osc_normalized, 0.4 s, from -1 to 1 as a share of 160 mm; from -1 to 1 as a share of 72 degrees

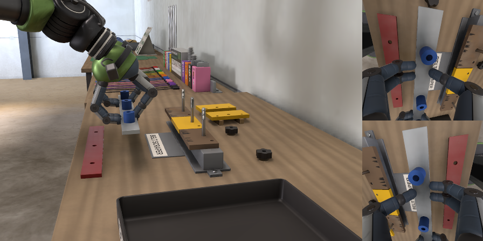R 330 -120 81, 18 0 -98, -98 0 -18, 22, tips 0 -19 128, 12 20 130, -12 20 130. L 330 35 83, 17 0 -98, 98 0 17, 22, tips 0 19 128, 12 -20 130, -12 -20 130. Base. Camera 307 -892 280, 16 95 -25, 98 -17 -1

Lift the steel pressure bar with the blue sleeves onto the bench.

[-0.009, 0.000, -0.338, 0.000, 0.000, 0.000, 0.89, 0.000, 0.000, 0.000, 0.000, 0.000, 0.000, 0.000, 0.000, 0.000, -0.008, 0.000, -0.338, 0.000, 0.000, 0.000, 0.88, 0.000, 0.000, 0.000, 0.000, 0.000, 0.000, 0.000, 0.000, 0.000, 0.000, 0.000, 0.000]
